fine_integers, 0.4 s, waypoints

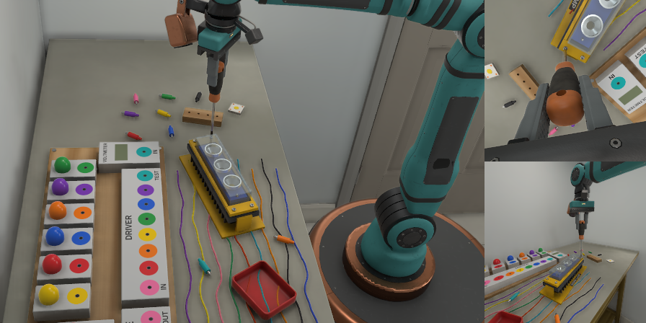R 603 -30 231, 1 0 -100, 54 84 0, 30. Camera 772 1084 971, -17 -74 -65, -99 13 10
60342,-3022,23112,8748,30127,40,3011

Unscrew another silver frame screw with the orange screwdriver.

60216,-3128,23020,22493,21890,21,2096
